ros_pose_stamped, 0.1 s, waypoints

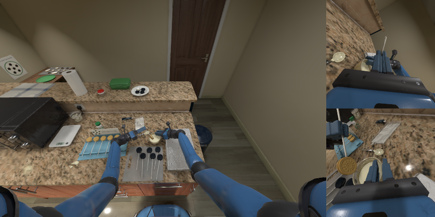R 648 38 973, 38 80 -46, 83 -52 -22, 15. L 636 140 1059, 56 -83 -1, -47 -33 82, 3. Base. Camera 113 -2 1775, 72 -1 -69, -2 -100 0
right_pose: {position: {x: 0.6481, y: 0.0376, z: 0.9733}, orientation: {x: -0.773, y: -0.362, z: -0.403, w: 0.330}}
right_gripper: {position: 0.0145}
left_pose: {position: {x: 0.6358, y: 0.1396, z: 1.0588}, orientation: {x: 0.712, y: -0.004, z: 0.396, w: 0.580}}
left_gripper: {position: 0.0034}
base: {forward: 0.0000, left: 0.0000, turn_left: 0.000}

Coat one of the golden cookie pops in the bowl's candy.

right_pose: {position: {x: 0.6488, y: 0.0375, z: 0.9732}, orientation: {x: -0.775, y: -0.360, z: -0.401, w: 0.329}}
right_gripper: {position: 0.0028}
left_pose: {position: {x: 0.6355, y: 0.1399, z: 1.0588}, orientation: {x: 0.712, y: -0.005, z: 0.397, w: 0.578}}
left_gripper: {position: 0.0060}
base: {forward: 0.0003, left: -0.0008, turn_left: 0.000}
